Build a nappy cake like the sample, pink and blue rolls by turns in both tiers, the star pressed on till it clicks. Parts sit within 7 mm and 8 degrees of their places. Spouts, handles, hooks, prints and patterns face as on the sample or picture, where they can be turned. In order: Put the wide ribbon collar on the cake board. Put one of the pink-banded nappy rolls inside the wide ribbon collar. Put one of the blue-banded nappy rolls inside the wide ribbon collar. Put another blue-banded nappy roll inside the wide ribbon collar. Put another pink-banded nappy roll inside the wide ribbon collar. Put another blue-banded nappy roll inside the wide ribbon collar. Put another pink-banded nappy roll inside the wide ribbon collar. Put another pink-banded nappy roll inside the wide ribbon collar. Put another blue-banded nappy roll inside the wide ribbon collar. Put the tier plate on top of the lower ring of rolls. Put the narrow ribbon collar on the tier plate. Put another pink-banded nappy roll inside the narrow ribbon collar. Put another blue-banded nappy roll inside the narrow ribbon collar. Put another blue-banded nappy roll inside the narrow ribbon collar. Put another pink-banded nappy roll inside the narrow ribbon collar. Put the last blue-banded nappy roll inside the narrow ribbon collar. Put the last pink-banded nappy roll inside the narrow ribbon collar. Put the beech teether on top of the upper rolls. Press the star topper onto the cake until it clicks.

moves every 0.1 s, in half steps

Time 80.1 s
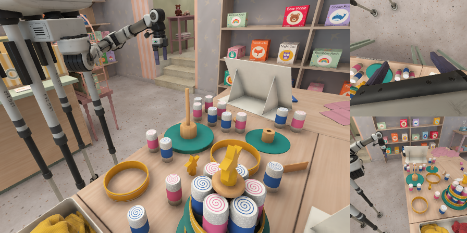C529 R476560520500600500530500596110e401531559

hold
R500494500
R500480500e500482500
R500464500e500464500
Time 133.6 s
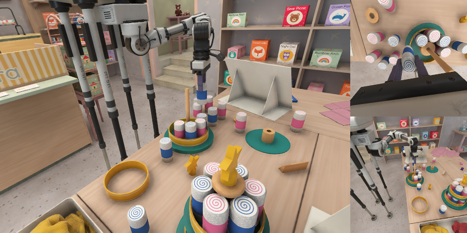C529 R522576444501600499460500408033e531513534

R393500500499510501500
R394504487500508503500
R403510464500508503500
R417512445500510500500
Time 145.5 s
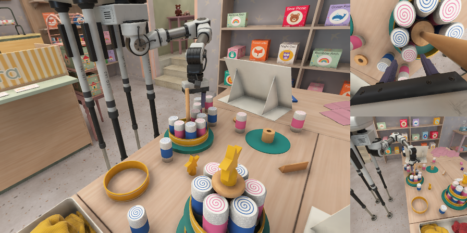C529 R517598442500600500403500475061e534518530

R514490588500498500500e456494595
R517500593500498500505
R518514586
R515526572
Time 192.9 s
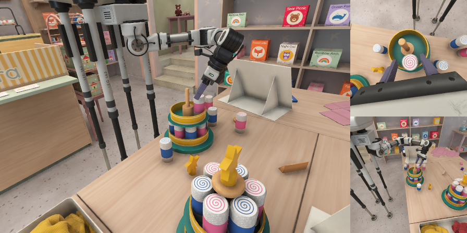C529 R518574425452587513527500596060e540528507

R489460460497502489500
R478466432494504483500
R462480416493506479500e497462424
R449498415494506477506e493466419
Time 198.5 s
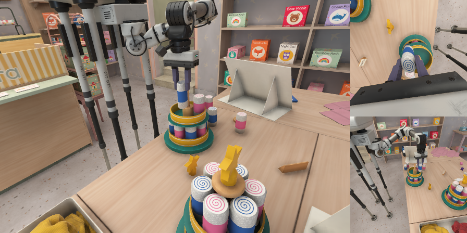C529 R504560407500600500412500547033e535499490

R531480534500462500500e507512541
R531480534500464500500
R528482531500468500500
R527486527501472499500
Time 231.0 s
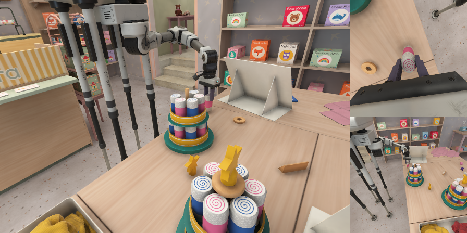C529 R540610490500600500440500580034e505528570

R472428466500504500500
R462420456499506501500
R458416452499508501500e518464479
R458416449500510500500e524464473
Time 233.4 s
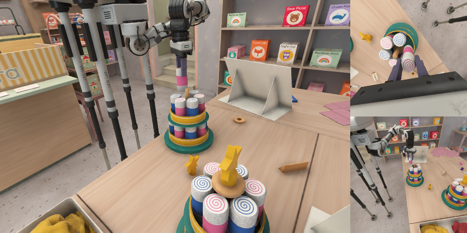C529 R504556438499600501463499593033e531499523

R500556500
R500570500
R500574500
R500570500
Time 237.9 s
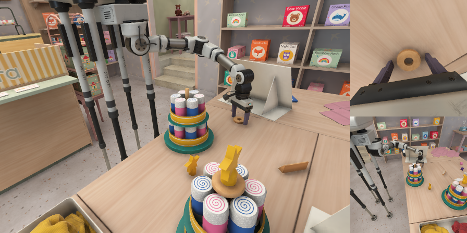C529 R576629460500600501463499593084e533542533

R500502500
hold
hold
hold
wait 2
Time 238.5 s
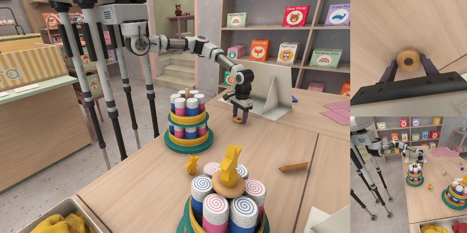C529 R575629460500600501463499593062e533542533

R499482499500500500490
R492462497
R473440490e497472514
R455428483e494468520
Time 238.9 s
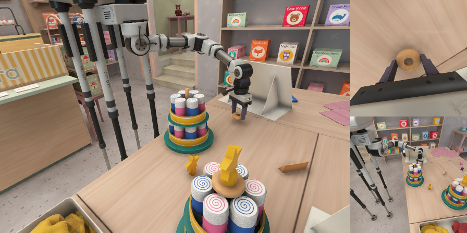C529 R572620458500600500463500593062e532538535

R443418477
R438416474
R435416472
R435416472
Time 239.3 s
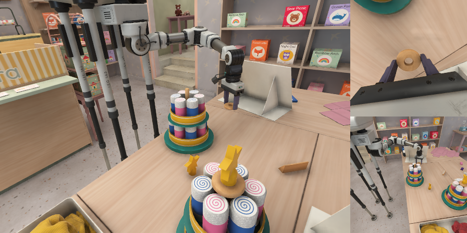C529 R561604453500600501463500593062e532529537

R435416472
R435416472
R436416470
R436416467
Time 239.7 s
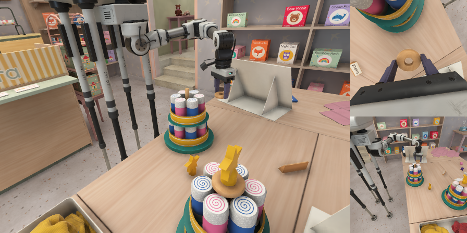C529 R547586447500600501463500593062e532519535

R435418466
R436420464
R434424462
R428430459
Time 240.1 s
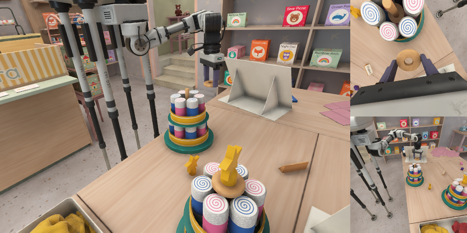C529 R532568439500600501463499593062e532510529

R418446455
R412466455
R414490459
R422506464
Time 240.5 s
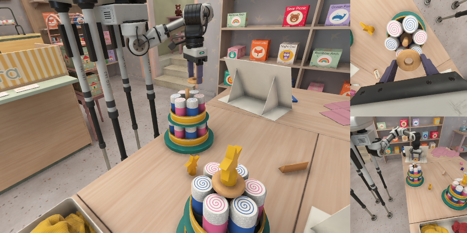C529 R514562430500600501463499593062e534503518

R444516474
R465516484
R483510494
hold
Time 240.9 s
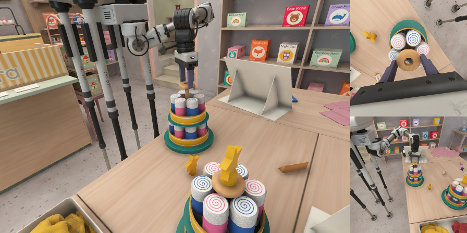C529 R508564427500600501463499593062e535503512

hold
hold
R501516499
R503532500
R503540500
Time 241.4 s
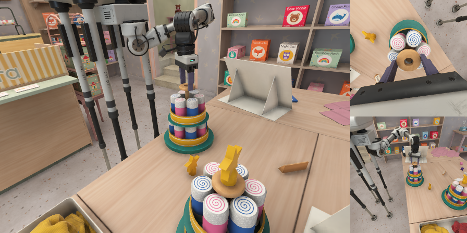C529 R508568427500600501463499593062e536504512

R500536500
R500530500
R500520500500500500515
R500510500
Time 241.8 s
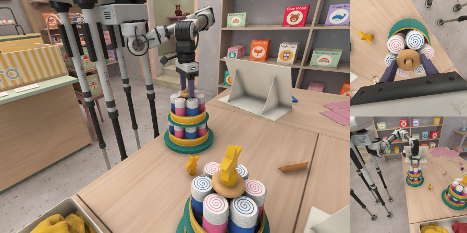C529 R508574427500600501463499593062e536507511

R500504500
hold
hold
hold
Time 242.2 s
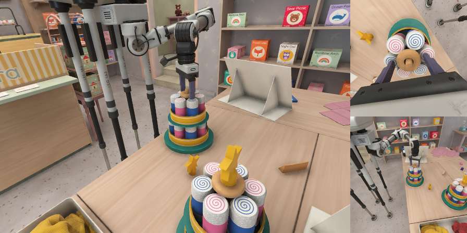C529 R508575427500600501463499593077e536507511

R499484499
R496466496500498500500
R489458477500494500500
R479462453500490500500
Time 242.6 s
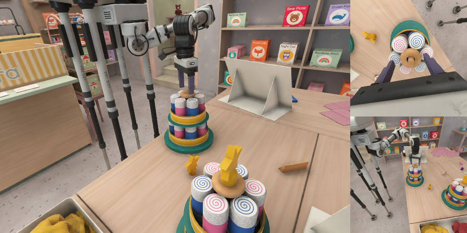C529 R507568424500600501460499592077e536504509

R473474425500486500500
R473490408500484500467
R480512401500484500500
R489532404499484499500
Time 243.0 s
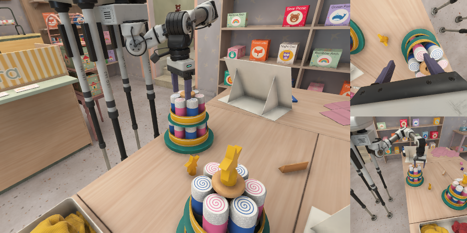C529 R502568405500600502450498587074e535502490

R499554411497484500500
R506566418497484500500
R513576425499484499500
R516580431499484499500
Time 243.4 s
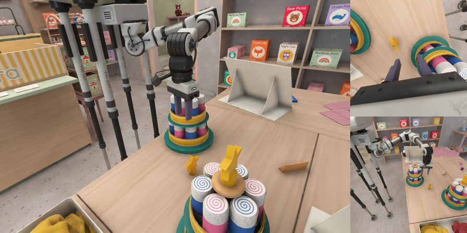C529 R503579390500600501441499581044e534508473

R519584436499484501500
R520586441499484501500
R520582449499484499500
R517572458499486499500
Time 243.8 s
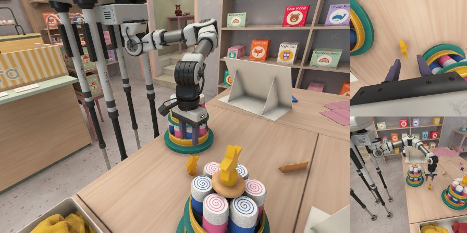C529 R507597377500600501432499574044e531519461

R513554470497490500500
R510536482499494499500
R504518493
R500506497
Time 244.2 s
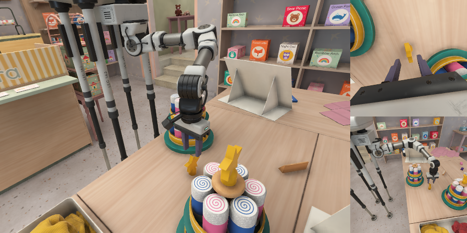C529 R509605373500600501429500570044e530524457

hold
hold
R500514500499500501500
R499530501
R499544501
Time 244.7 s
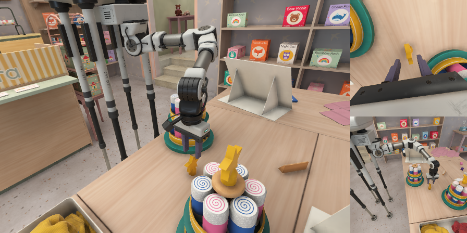C529 R509608373500600500429500570044e530526457

R500550500
R500548500
R500540500
R500528500
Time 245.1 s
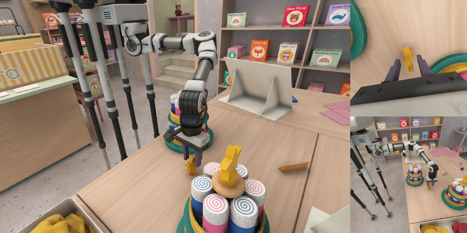C529 R509618373500600500429500570044e530531456

R500518500500502500460
R500510500500500500460
R500506500500500500460
hold
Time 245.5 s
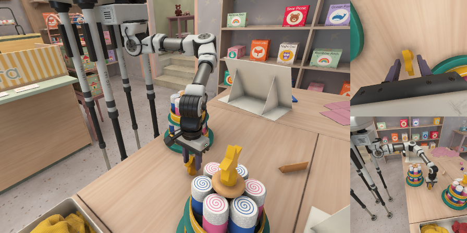C529 R508620373500600500429500570044e529532455

hold
hold
hold
R500500500500500500471
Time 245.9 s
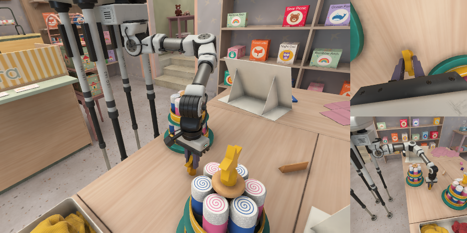C529 R508620373500600500429500570015e529532455

hold
hold
R501476501
R500452506
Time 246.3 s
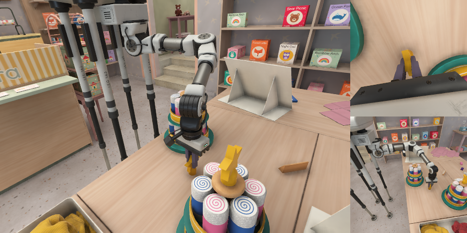C529 R508619373500600500429500570014e530531456

R499426516500498500500
R494412528
R497404537500496500500
R497404542500496500500e514448545
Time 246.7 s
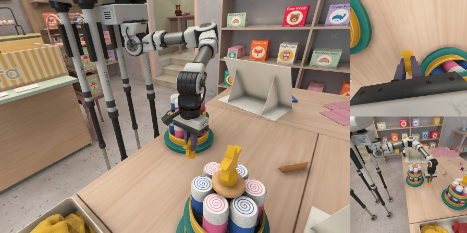C529 R508602378500600500428500569014e532521462

R497404545501494501500e513450550
R494406548e508448548
R496408549501496501500e506448551
R496410552500496500500
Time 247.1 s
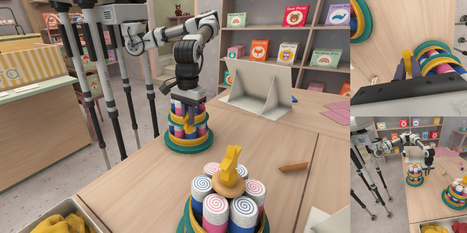C529 R507584387499600500426500567014e534510473

R497410554500494500500
R497414557
R498418564503496500500
R501426572501494501500e507492566
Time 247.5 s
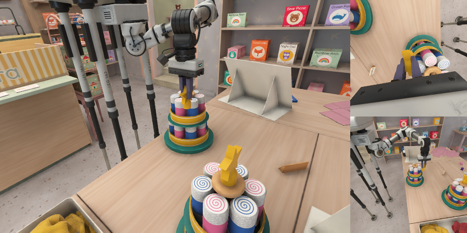C529 R507563400500600500423500564014e534500486

R504442583e511508579
R508462591500496500500e505504588
R508482588
R505500579501498501500
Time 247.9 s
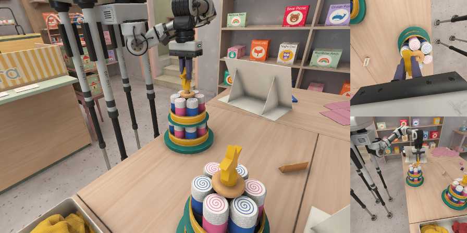C529 R507554418500600499422501562014e535500504

R505510559501498501500
R504512538
R501508516
R501504504
